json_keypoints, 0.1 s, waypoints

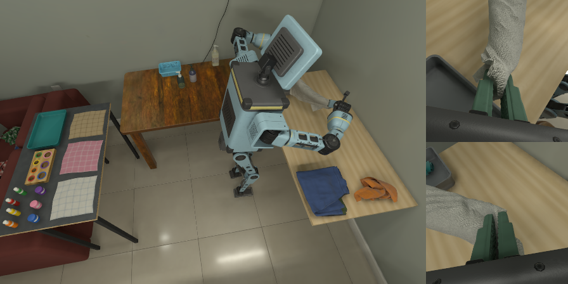R 604 54 1035, 36 71 -61, 90 -44 1, 5. L 398 398 1055, 37 -62 -69, -86 -51 0, 11. Base. Camera -348 -890 2207, 5 55 -83, 99 -15 -4
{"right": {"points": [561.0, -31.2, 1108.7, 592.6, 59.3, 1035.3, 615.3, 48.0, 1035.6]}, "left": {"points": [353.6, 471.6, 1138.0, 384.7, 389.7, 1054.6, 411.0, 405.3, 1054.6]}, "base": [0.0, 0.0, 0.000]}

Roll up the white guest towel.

{"right": {"points": [549.1, -39.0, 1101.4, 582.1, 50.4, 1027.3, 604.5, 38.8, 1027.6]}, "left": {"points": [341.8, 463.2, 1130.1, 376.3, 383.1, 1046.5, 398.3, 396.7, 1046.7]}, "base": [0.0, -0.1, 0.000]}
